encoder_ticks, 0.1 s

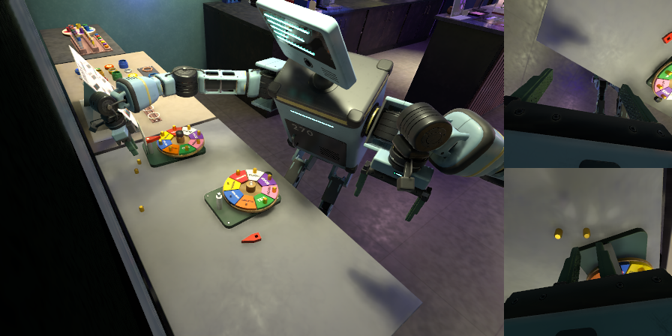R joints 129 50 -99 43 -78 103 27, 574 -523 71, -21 14 -97, -55 -84 0, 26. L joints 152 59 -88 103 -68 112 -131, 457 328 265, 0 0 -100, 0 -100 0, 110. Torso joints 319. Base. Camera 1009 329 740, -62 -43 -65, -60 80 5
3512,2614,924,2542,1166,3216,2359,26,3772,2718,1049,3221,1271,3323,556,110,319,0,0,2048

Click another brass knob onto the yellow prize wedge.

3485,2608,925,2531,1169,3199,2352,26,3772,2718,1049,3221,1271,3323,556,110,319,0,0,2048
